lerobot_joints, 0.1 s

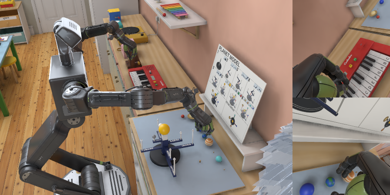R joints 101 32 -124 73 69 -65 96, 635 -303 840, -1 0 -100, 70 -71 -1, 38, tips 15 21 124, 24 73 126, 6 73 125, -10 40 66, -21 39 59. L joints 131 86 -109 125 95 -71 16, 391 313 1014, 0 0 -100, -91 42 0, 0, tips 15 -43 124, 24 -51 125, 5 -51 125, -10 -41 61, -22 -40 55. Torso joints 345. Base. Camera 134 -1364 1802, 17 82 -54, 97 -23 -5
{"right_j1.pos": 101.2, "right_j2.pos": 32.3, "right_j3.pos": -123.8, "right_j4.pos": 72.5, "right_j5.pos": 68.6, "right_j6.pos": -65.4, "right_j7.pos": 95.7, "right_grip.pos": 39, "right_thumb_x.pos": 14.7, "right_thumb_y.pos": 20.5, "right_thumb_z.pos": 124.3, "right_index_x.pos": 24.1, "right_index_y.pos": 73.1, "right_index_z.pos": 125.7, "right_middle_x.pos": 6.1, "right_middle_y.pos": 73.1, "right_middle_z.pos": 125.1, "right_ring_x.pos": -9.6, "right_ring_y.pos": 39.7, "right_ring_z.pos": 66.0, "right_little_x.pos": -21.4, "right_little_y.pos": 39.4, "right_little_z.pos": 59.2, "left_j1.pos": 131.4, "left_j2.pos": 86.4, "left_j3.pos": -109.5, "left_j4.pos": 124.8, "left_j5.pos": 95.0, "left_j6.pos": -70.6, "left_j7.pos": 15.5, "left_grip.pos": 0, "left_thumb_x.pos": 14.9, "left_thumb_y.pos": -42.6, "left_thumb_z.pos": 123.8, "left_index_x.pos": 23.5, "left_index_y.pos": -51.0, "left_index_z.pos": 125.3, "left_middle_x.pos": 5.5, "left_middle_y.pos": -50.6, "left_middle_z.pos": 124.7, "left_ring_x.pos": -9.7, "left_ring_y.pos": -41.3, "left_ring_z.pos": 60.6, "left_little_x.pos": -21.6, "left_little_y.pos": -40.3, "left_little_z.pos": 55.1, "t1.pos": 344.7, "forward.pos": 0.0, "left.pos": 0.0, "turn_left.pos": 0.0}

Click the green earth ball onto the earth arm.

{"right_j1.pos": 100.6, "right_j2.pos": 32.2, "right_j3.pos": -123.8, "right_j4.pos": 72.4, "right_j5.pos": 68.1, "right_j6.pos": -65.0, "right_j7.pos": 96.2, "right_grip.pos": 39, "right_thumb_x.pos": 14.6, "right_thumb_y.pos": 20.3, "right_thumb_z.pos": 124.3, "right_index_x.pos": 24.1, "right_index_y.pos": 73.7, "right_index_z.pos": 125.5, "right_middle_x.pos": 5.9, "right_middle_y.pos": 72.9, "right_middle_z.pos": 125.1, "right_ring_x.pos": -9.7, "right_ring_y.pos": 39.9, "right_ring_z.pos": 65.7, "right_little_x.pos": -21.0, "right_little_y.pos": 39.2, "right_little_z.pos": 59.3, "left_j1.pos": 131.4, "left_j2.pos": 86.4, "left_j3.pos": -109.5, "left_j4.pos": 124.8, "left_j5.pos": 95.1, "left_j6.pos": -70.6, "left_j7.pos": 15.5, "left_grip.pos": 0, "left_thumb_x.pos": 15.1, "left_thumb_y.pos": -45.2, "left_thumb_z.pos": 123.0, "left_index_x.pos": 23.6, "left_index_y.pos": -48.6, "left_index_z.pos": 124.9, "left_middle_x.pos": 6.3, "left_middle_y.pos": -48.5, "left_middle_z.pos": 124.1, "left_ring_x.pos": -9.7, "left_ring_y.pos": -41.3, "left_ring_z.pos": 60.6, "left_little_x.pos": -20.7, "left_little_y.pos": -40.1, "left_little_z.pos": 54.4, "t1.pos": 344.7, "forward.pos": 0.0, "left.pos": 0.0, "turn_left.pos": 0.0}
